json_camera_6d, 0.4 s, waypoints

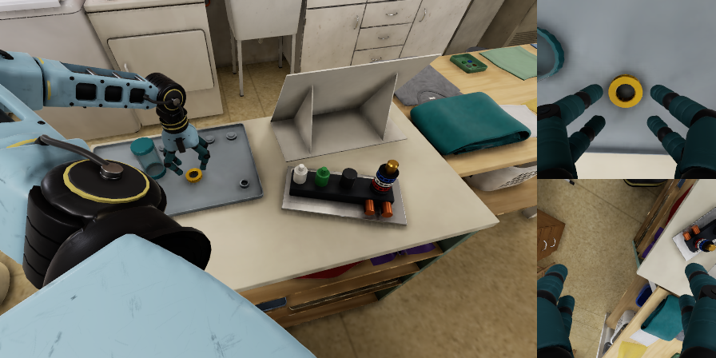R 477 -37 168, 0 62 79, -69 -57 44, 112, tips 19 -66 131, 19 66 131, -19 66 131, -19 -66 131. L -215 -42 713, 1 61 79, 96 -23 17, 46, tips 19 31 131, 19 -31 131, -19 -31 131, -19 31 131. Base. Head 46 52. Camera 598, 0 -61 -79
{"right": {"position": [0.477, -0.037, 0.168], "rotation": [-0.721, 0.546, -0.426, -0.693, -0.569, 0.444], "gripper": 0.112, "thumb": [0.019, -0.066, 0.131], "index": [0.019, 0.066, 0.131], "middle": [-0.019, 0.066, 0.131], "ring": [-0.019, -0.066, 0.131]}, "left": {"position": [-0.215, -0.042, 0.713], "rotation": [-0.286, -0.755, 0.591, 0.958, -0.230, 0.169], "gripper": 0.046, "thumb": [0.019, 0.031, 0.131], "index": [0.019, -0.031, 0.131], "middle": [-0.019, -0.031, 0.131], "ring": [-0.019, 0.031, 0.131]}, "base": [0.000, 0.000, 0.000], "head": [0.806, 0.907]}

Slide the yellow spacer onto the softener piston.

{"right": {"position": [0.477, -0.037, 0.168], "rotation": [-0.721, 0.546, -0.426, -0.693, -0.569, 0.443], "gripper": 0.112, "thumb": [0.019, -0.066, 0.131], "index": [0.019, 0.066, 0.131], "middle": [-0.019, 0.066, 0.131], "ring": [-0.019, -0.066, 0.131]}, "left": {"position": [-0.215, -0.024, 0.734], "rotation": [-0.287, -0.757, 0.588, 0.958, -0.230, 0.172], "gripper": 0.045, "thumb": [0.019, 0.031, 0.132], "index": [0.019, -0.031, 0.132], "middle": [-0.019, -0.031, 0.131], "ring": [-0.019, 0.031, 0.132]}, "base": [0.000, 0.000, 0.000], "head": [0.804, 0.907]}
